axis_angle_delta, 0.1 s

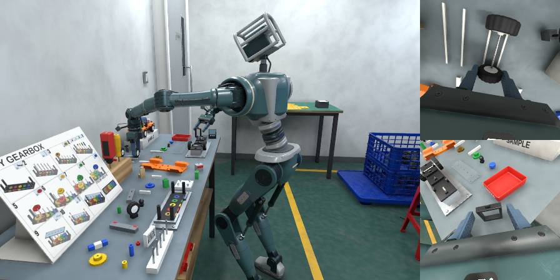R 558 -126 857, 4 81 -59, 100 -6 0, 72. L 563 400 835, 0 0 -100, 51 -86 0, 50. Base. Camera -613 1260 1298, 59 -76 -27, -79 -61 -1

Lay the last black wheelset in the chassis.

right position: -0.2 -0.2 3.2; rotation: -0.53 -0.04 0.85 3.0
left position: -0.7 -1.5 2.8; rotation: 0.30 -0.55 0.78 0.2; gripper: 4.1
base: 0.0 0.0 0.0
